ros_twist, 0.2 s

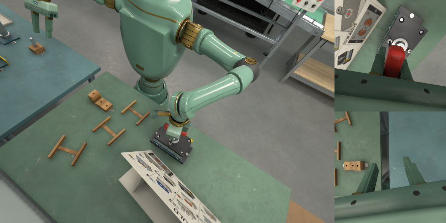R 465 -272 311, 46 8 -88, 18 -98 0, 51. L 468 411 190, -1 -1 -100, -96 -26 1, 20. Base. Camera 772 482 798, -52 -20 -83, -54 83 14

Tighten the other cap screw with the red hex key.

right_twist: {linear: {x: 0.000, y: 0.000, z: 0.000}, angular: {x: 0.00, y: 0.00, z: 0.00}}
right_gripper: {position: 0.051}
left_twist: {linear: {x: 0.009, y: 0.008, z: -0.001}, angular: {x: 0.00, y: 0.01, z: 2.09}}
left_gripper: {position: 0.001}
cmd_vel: {linear: {x: 0.000, y: 0.000}, angular: {z: 0.00}}
